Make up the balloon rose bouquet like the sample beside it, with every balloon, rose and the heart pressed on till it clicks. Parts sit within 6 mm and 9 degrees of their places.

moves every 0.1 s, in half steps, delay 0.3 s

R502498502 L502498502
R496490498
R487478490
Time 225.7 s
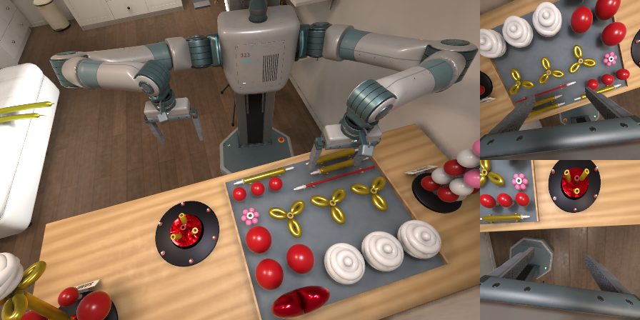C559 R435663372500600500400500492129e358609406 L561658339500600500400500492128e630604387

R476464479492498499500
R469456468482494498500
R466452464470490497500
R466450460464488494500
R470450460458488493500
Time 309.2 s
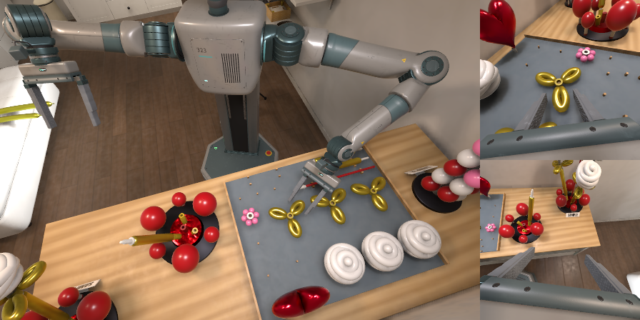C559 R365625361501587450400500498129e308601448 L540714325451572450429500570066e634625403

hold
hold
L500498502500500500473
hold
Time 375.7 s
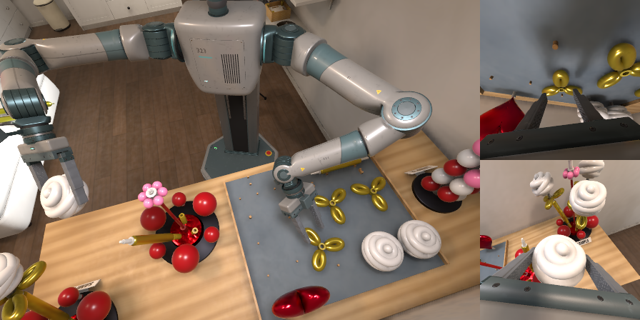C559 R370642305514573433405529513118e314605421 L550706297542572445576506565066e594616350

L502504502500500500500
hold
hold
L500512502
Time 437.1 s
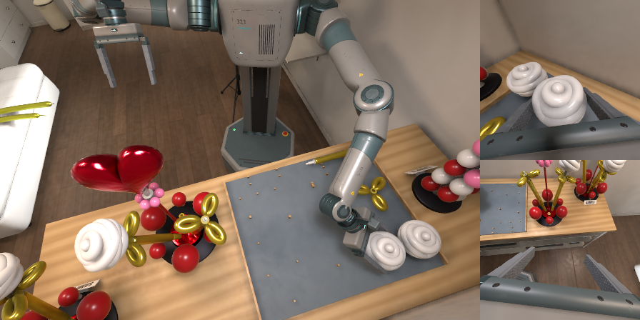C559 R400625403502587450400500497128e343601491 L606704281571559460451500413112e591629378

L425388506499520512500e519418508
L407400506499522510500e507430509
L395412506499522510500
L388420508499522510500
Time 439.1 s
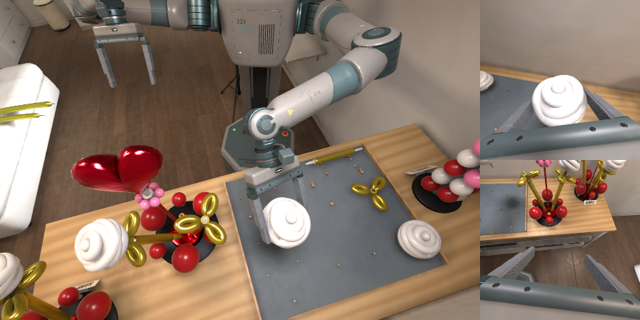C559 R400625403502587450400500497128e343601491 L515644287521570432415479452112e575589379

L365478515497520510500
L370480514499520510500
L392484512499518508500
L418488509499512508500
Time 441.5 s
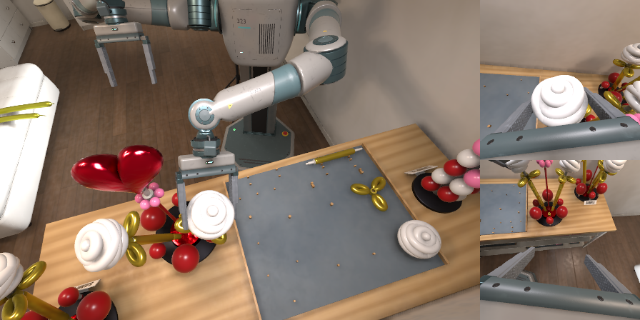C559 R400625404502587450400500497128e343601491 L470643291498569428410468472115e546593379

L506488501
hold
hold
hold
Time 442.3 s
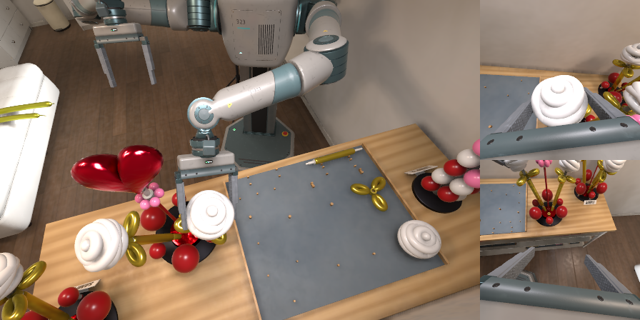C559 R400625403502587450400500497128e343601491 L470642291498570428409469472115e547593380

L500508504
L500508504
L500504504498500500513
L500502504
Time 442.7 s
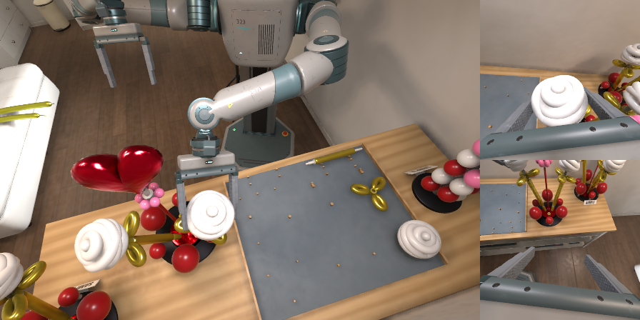C559 R400625403502587450400500497128e343601491 L470643291498570428409469472115e547593379

hold
hold
L504496504
L506484517
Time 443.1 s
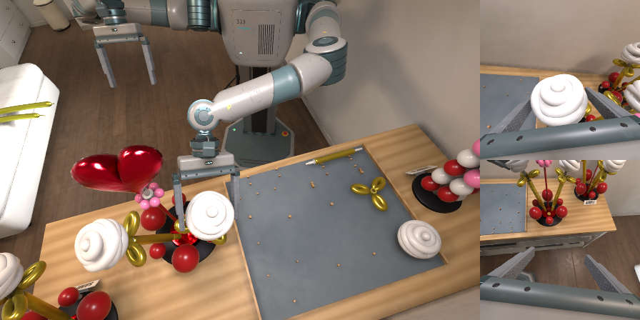C559 R400625403502587450400500497128e343601491 L469644291498569428409469472128e547594379

L506466535502502500500e511470505
L505442563509510495500
L504424587515518488500
L509416604520526482500
L514420610525530479500
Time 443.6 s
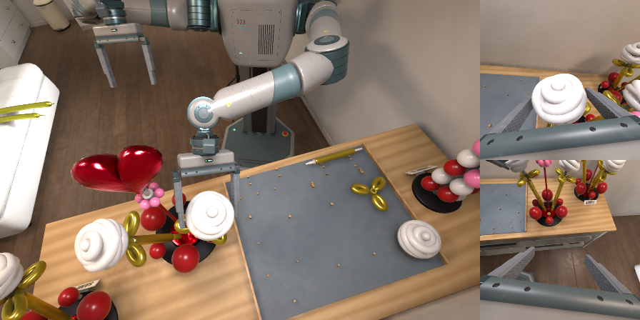C559 R400625403502587450400500497128e343601491 L470641294498569428409469472128e549589380

L524434607527534479500e536444516
L537452605529534477500
L549472598529534477500
L560492593529534477460
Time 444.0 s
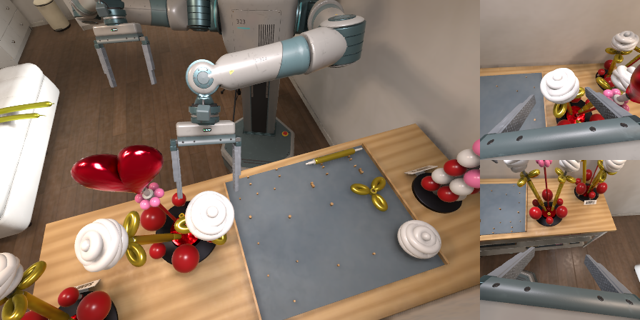C559 R400625404502587450400500497128e343601491 L471628311495577437403481483128e555578383

L571516584529534477460
L582534580529534477460e569508496
L595554571529534477460e575516494
L603570566529534477472
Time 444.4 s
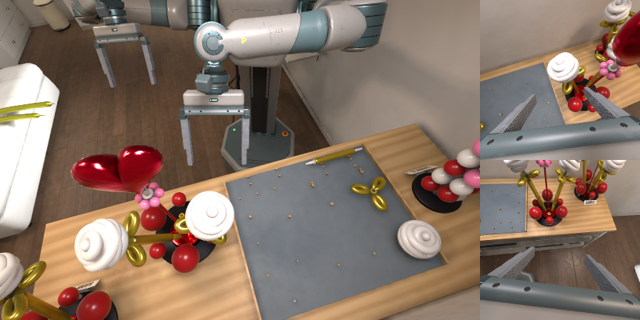C559 R400625403502587450400500497128e343601491 L478623327495587451400495501092e565574384

L608582560529532479500
L610588557527530479500
L611590555527530479500
L611588555527530479500
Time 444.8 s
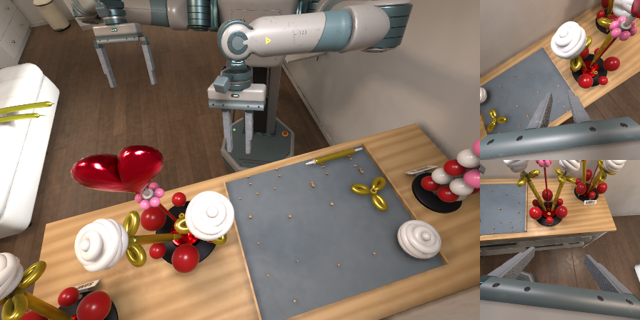C559 R400625403502587450400500497128e343601491 L491631337498593463402505519039e575576383

L611586555527532479500
L611586555525530479500e566544503
L609586554525530479500e562544505
L609586554525530479500e558544506
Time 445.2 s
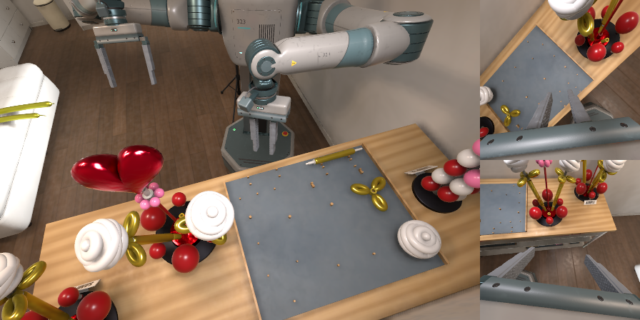C559 R400625403502587450400500497128e343601491 L509646346504597478408512537039e589584382

L609584552527530479500e557544508
L611584553527530479500
L611584553525530479500
L611582553524532481500
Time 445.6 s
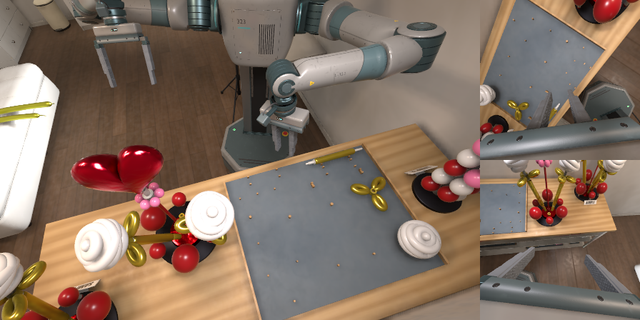C559 R400625403502587450400500497128e343601491 L528661355513599490418516555039e601591383

L611582553524532481500
L611582551524530481500
L611582551525530479500
L611582551525530479500e540540517
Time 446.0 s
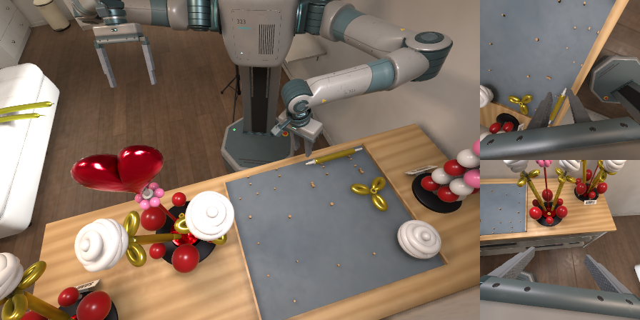C559 R400625403502587450400500497128e343601491 L546675364524597501432516571039e611599386

L609580550525530479500
L609582548525530479500
L609580548522530480500
L606578546522530480500
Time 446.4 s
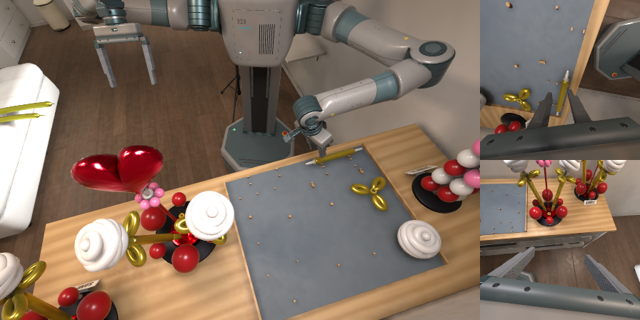C559 R400625403502587450400500497128e343601491 L567691373538592510450511586039e622609390

L588564538518526484500
L567548530513518487500
L538526518509510493500
hold
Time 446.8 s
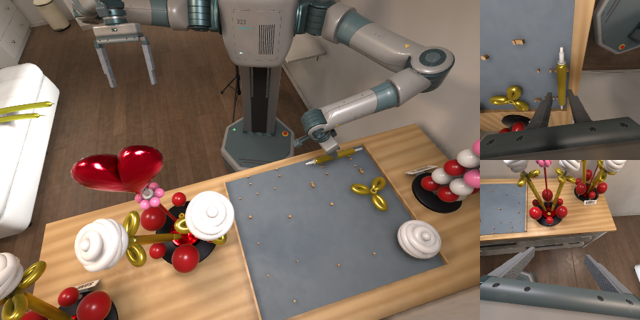C559 R400625403502587450400500497128e343601491 L585705381550585515467503594039e628617393

hold
hold
hold
hold
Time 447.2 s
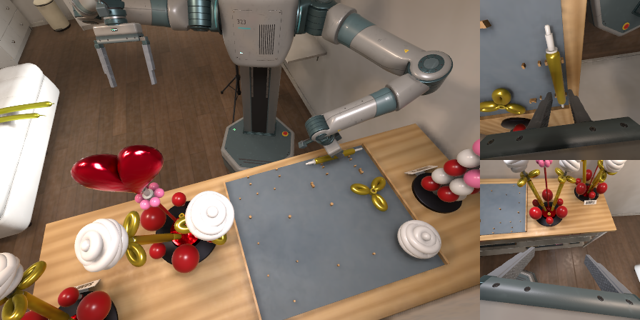C559 R400625403502587450400500497128e343601491 L592710384555582516473500596039e629619394

hold
L500500500
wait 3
L500512502
L502526502
L502540502
L502540502498502500500
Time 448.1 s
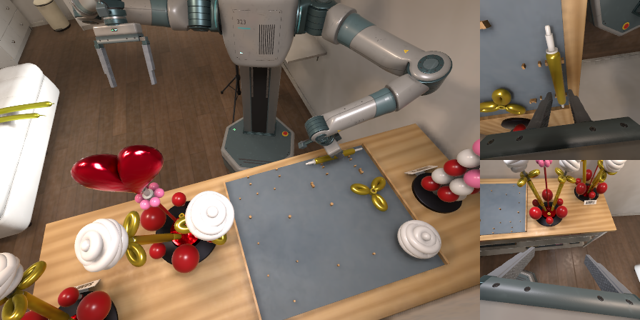C559 R400625403502587450400500497128e343601491 L591710384555582516473500596039e629619394

L502530502e487512492
L502518502e491508495
L502508500e496500498
hold
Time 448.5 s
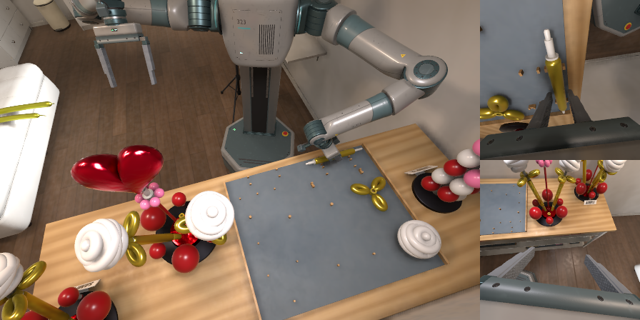C559 R400625403502587450400500497128e343601491 L591717384555582515473500596039e627623393

hold
L500500502500500500479
L500498502
hold
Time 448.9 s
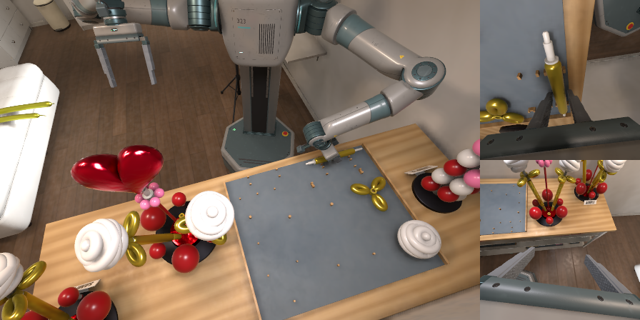C559 R400625403502587450400500497128e343601491 L591718384555582515474500596039e627623393

hold
L502496502
L502478502
L498456500
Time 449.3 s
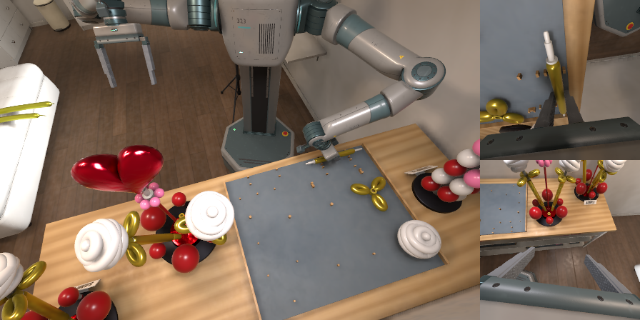C559 R400625403502587450400500497128e343601491 L591718384555582515474500596022e627623392

L478426496495498506500
L455410489491498511500
L424406479486498519500
L400414473481498524500e477448487
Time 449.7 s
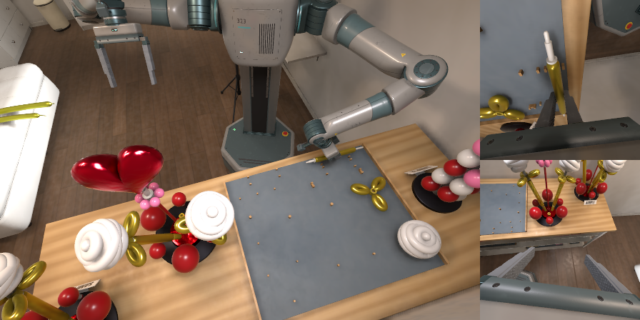C559 R400625403502587450400500497128e343601491 L590712384555582515473501596021e628620393

L383420467479496528500e468448482
L379422466479496528500
L377422466479496528500
L377424466479498528500
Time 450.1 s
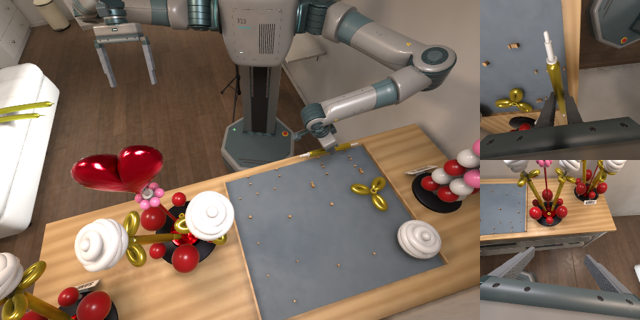C559 R400625403502587450400500497128e343601491 L578699380546589508472506596021e627613392

L377424466479498530500
L377422464479498530500
L377422466479496530500e452460483
L377422466477496530500e448460482
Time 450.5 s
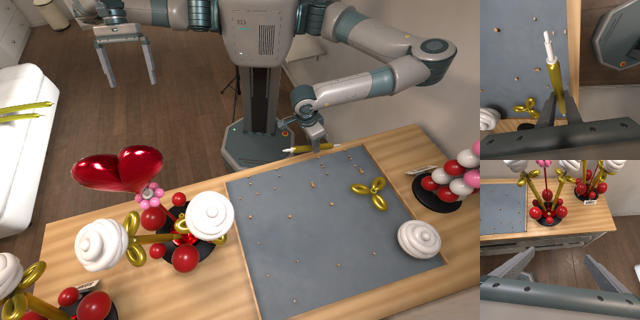C559 R400625403502587450400500497128e343601491 L557686374531595497469513594021e620605389

L375424466477496530500e446464482
L375428464477498530500e441470483
L371432463477498530500e438474483
L368438461477498530500e434478483
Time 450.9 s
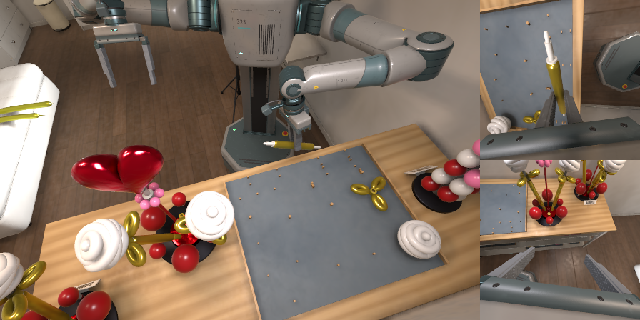C559 R400625403502587450400500497128e343601491 L536673368515598485464520591021e611598386

L366446461477498530500
L364452461476498532500
L362460460476498532500
L360468460476496532500
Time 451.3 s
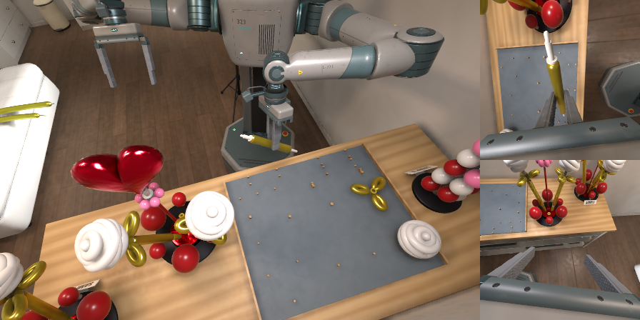C559 R400625403502587450400500497128e343601491 L510661360497595470458526587021e597593382

L358476460477496530500e409510482
L358484460477498530500
L358490460475498529500
L358494460475498529500
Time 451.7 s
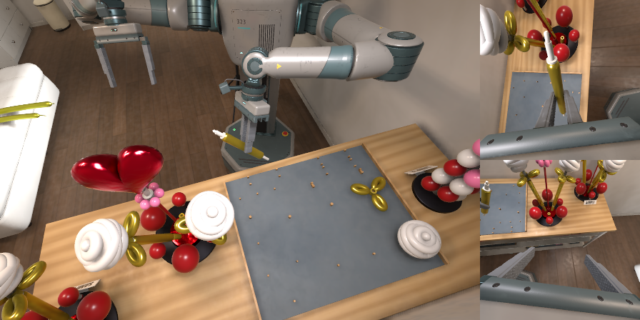C559 R400625403502587450400500497128e343601491 L489655354484590459452529583021e588593379

L358496460477498530500
L358498460476498532500e406544494
L360504456474498531500e406550498
L364512455472496533500e409564500
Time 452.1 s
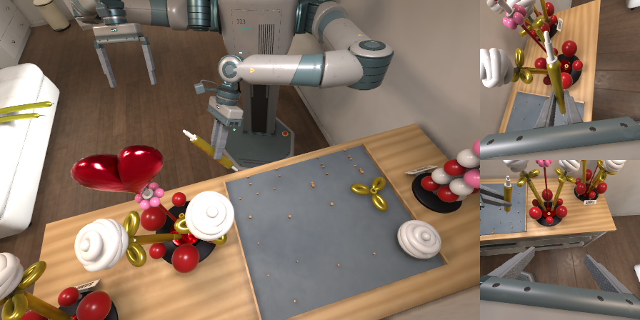C559 R400625403502587450400500497128e343601491 L465654347471580447446532578021e572596377

L373530450472496535500e411586502
L385548445470496537500e425608504
L414572442470496537500e447626506
L444590445470498535500e469638509
